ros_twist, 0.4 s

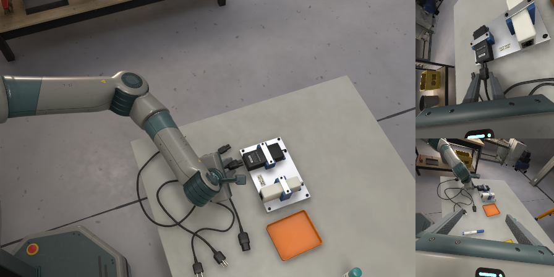R 658 -283 290, 33 75 -57, 94 -28 17, 128. L 706 160 48, 42 51 -75, 13 -85 -50, 25. Camera 532 -347 1199, 10 47 -88, 98 -19 1

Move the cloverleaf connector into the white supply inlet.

right_twist: {linear: {x: 0.000, y: 0.000, z: 0.000}, angular: {x: 0.00, y: 0.00, z: 0.00}}
right_gripper: {position: 0.128}
left_twist: {linear: {x: 0.004, y: -0.029, z: 0.060}, angular: {x: -0.66, y: -0.11, z: 0.01}}
left_gripper: {position: 0.000}
